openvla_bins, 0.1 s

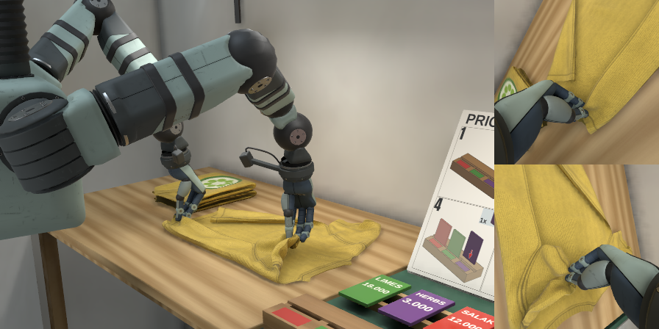R 82 135 1249, -12 97 -23, 34 26 90, 0, tips 13 32 105, 18 42 105, 3 40 106, -10 38 102. L -140 114 1451, -31 95 -1, -78 -26 -57, 0, tips 13 -32 105, 19 -43 106, 3 -42 107, -10 -39 102. Base. Camera 465, -5 -97 -23

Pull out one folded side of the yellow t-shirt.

129 130 129 127 127 128 0 128 128 128 128 128 128 128 128 128 128 128 128 128 128 128 127 125 130 0 128 128 128 128 128 128 128 128 128 128 128 128 128 128 128
